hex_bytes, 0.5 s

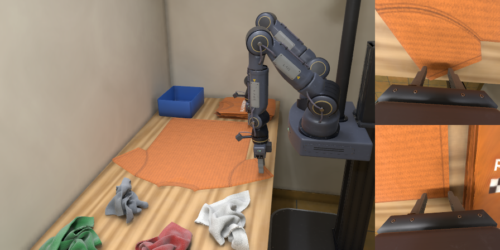R 313 776 1722, 0 100 0, 28 0 96, 53. L 278 776 1237, 9 100 -2, 27 0 96, 53. Base. Camera 809, -2 41 91, 100 5 0

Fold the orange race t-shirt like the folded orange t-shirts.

7F780284F80080080084B7FF7FA85280080080084B800800800
